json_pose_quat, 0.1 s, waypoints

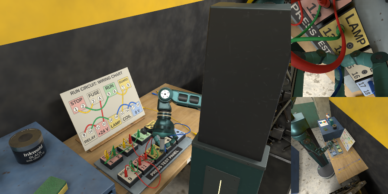R -75 281 58, -1 0 -100, 93 36 0, 9, tips 0 -14 136, 9 5 134, -12 7 136. Base. Camera -763 -89 757, 73 48 -48, 53 -85 -4
{"arm": {"position": [-0.075, 0.281, 0.058], "rotation": [0.003, -0.567, -0.823, 0.000], "gripper": 0.009, "thumb": [0.000, -0.014, 0.136], "index": [0.009, 0.005, 0.134], "middle": [-0.012, 0.007, 0.136]}, "base": [0.000, 0.000, 0.000]}

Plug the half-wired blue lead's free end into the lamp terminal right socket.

{"arm": {"position": [-0.075, 0.279, 0.060], "rotation": [0.004, -0.568, -0.823, -0.001], "gripper": 0.000, "thumb": [0.000, -0.011, 0.134], "index": [0.008, 0.005, 0.133], "middle": [-0.008, 0.003, 0.133]}}
